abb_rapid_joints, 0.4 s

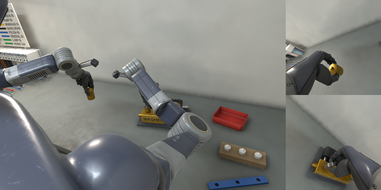R joints -5 73 -60 66 32 -84 48, 598 88 126, 0 0 -100, 99 17 0, 8, tips 14 34 125, 25 59 126, 6 54 125, -9 40 61, -21 39 56. L joints 70 94 -80 108 61 -87 72, 490 350 178, 0 -1 -100, -82 -58 0, 30, tips 15 -25 124, 24 -70 125, 6 -71 125, -10 -43 56, -22 -41 51. Torso joints 588. Base. Camera -1 -334 594, 69 51 -51, 54 -84 -11
T_ROB_R: MoveAbsJ [-5.1,72.8,-59.6,65.5,32.1,-83.9,47.9], vmax, fine, tool0;
T_ROB_R: g_MoveTo 7.6;
T_ROB_R: Set_thumb [14.2,33.8,124.5];
T_ROB_R: Set_index [24.6,58.8,126.1];
T_ROB_R: Set_middle [6.1,54.0,124.8];
T_ROB_R: Set_ring [-9.5,40.4,61.1];
T_ROB_R: Set_little [-20.8,39.0,55.7];
T_ROB_L: MoveAbsJ [69.8,93.9,-79.9,107.7,61.5,-86.9,72.4], vmax, fine, tool0;
T_ROB_L: g_MoveTo 30.3;
T_ROB_L: Set_thumb [15.3,-24.9,124.1];
T_ROB_L: Set_index [24.2,-69.8,125.4];
T_ROB_L: Set_middle [5.9,-70.6,125.0];
T_ROB_L: Set_ring [-10.1,-42.7,55.9];
T_ROB_L: Set_little [-21.8,-41.4,50.8];
Set_torso [588.4];
Set_base [0.0,0.0,0.0];

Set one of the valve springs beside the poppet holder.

T_ROB_R: MoveAbsJ [3.7,73.6,-57.9,74.7,34.5,-90.3,46.5], vmax, fine, tool0;
T_ROB_R: g_MoveTo 0.0;
T_ROB_R: Set_thumb [17.2,42.8,121.5];
T_ROB_R: Set_index [22.4,51.2,123.3];
T_ROB_R: Set_middle [6.0,51.8,123.2];
T_ROB_R: Set_ring [-10.4,41.4,56.6];
T_ROB_R: Set_little [-20.5,39.3,53.0];
T_ROB_L: MoveAbsJ [69.7,93.9,-79.9,107.8,61.5,-87.0,72.5], vmax, fine, tool0;
T_ROB_L: g_MoveTo 15.0;
T_ROB_L: Set_thumb [16.6,-39.8,120.1];
T_ROB_L: Set_index [22.9,-62.0,123.5];
T_ROB_L: Set_middle [5.9,-63.3,123.0];
T_ROB_L: Set_ring [-10.0,-42.7,55.8];
T_ROB_L: Set_little [-21.3,-41.1,51.0];
Set_base [0.1,0.0,0.0];
